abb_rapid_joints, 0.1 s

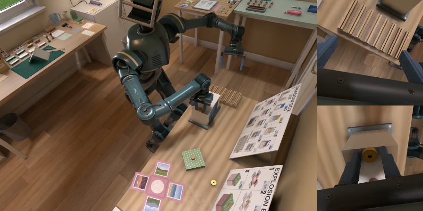R joints 79 35 -75 103 -97 100 148, 449 -127 145, 0 0 -100, -99 -14 0, 35. L joints 61 64 -53 106 -79 75 -38, 466 228 180, 16 -54 -82, -96 -28 -1, 110. Torso joints 394. Base. Camera 729 -748 1011, -44 46 -77, 81 58 -12
T_ROB_R: MoveAbsJ [79.0,34.8,-75.5,102.7,-97.0,100.0,148.2], vmax, fine, tool0;
T_ROB_R: g_MoveTo 34.9;
T_ROB_L: MoveAbsJ [61.1,64.3,-53.5,106.2,-78.7,74.7,-37.7], vmax, fine, tool0;
T_ROB_L: g_MoveTo 109.8;
Set_torso [394.1];
Set_base [0.0,0.0,0.0];

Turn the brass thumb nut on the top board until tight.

T_ROB_R: MoveAbsJ [79.6,34.9,-76.3,102.8,-96.6,99.5,121.7], vmax, fine, tool0;
Set_base [-0.1,-0.1,0.0];
